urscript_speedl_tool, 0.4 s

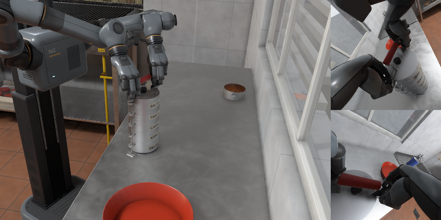R -105 497 1037, 0 100 0, 50 0 -87, 21, tips 16 28 123, 25 65 124, 6 65 125, -13 42 57. L -25 497 1161, 0 100 0, -33 0 94, 20, tips 17 -29 123, 25 -65 124, 6 -65 124, -13 -42 57. Base. Camera 764, 2 47 88, 100 -3 0

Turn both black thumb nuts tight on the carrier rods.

speedl(in_tool([0.000, 0.000, 0.000, -0.01, 0.00, 0.20]), a=5) # right
rq_move(241) # right
set_thumb([0.003, 0.016, -0.005]) # right
set_index([-0.002, -0.006, -0.001]) # right
set_middle([0.000, -0.007, -0.003]) # right
set_ring([0.000, 0.003, -0.003]) # right
speedl(in_tool([0.000, 0.002, 0.001, 0.00, -0.01, 0.03]), a=5) # left
rq_move(243) # left
set_thumb([-0.002, 0.006, 0.003]) # left
set_index([0.003, -0.001, 0.001]) # left
set_middle([0.000, -0.005, 0.002]) # left
set_ring([0.000, -0.003, -0.002]) # left
set_base([0.000, 0.000, 0.000])
